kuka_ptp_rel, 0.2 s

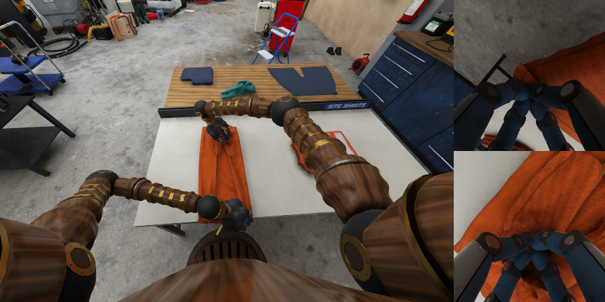R joints 7 77 -105 67 72 -93 -26, 739 -50 39, 0 -42 -91, 0 91 -42, 6, tips 0 -11 179, 13 1 178, 0 14 179, -12 1 180. L joints 40 54 -131 139 26 -65 22, 251 -109 34, 0 -54 -84, 0 84 -54, 0, tips 0 11 178, 11 -2 178, -1 -9 181, -13 -3 178. Torso joints 393. Base. Head -5 55. Camera 109 -5 806, 57 -5 -82, -9 -100 0

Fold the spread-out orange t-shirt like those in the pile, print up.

R: PTP_REL {A1 0.16, A2 0.01, A3 -0.02, A4 0.31, A5 -0.03, A6 -0.04, A7 0.16}
R: GRIP(0.0)
L: SET_middle({middle_x 0.1, middle_y -0.2, middle_z 1.0})
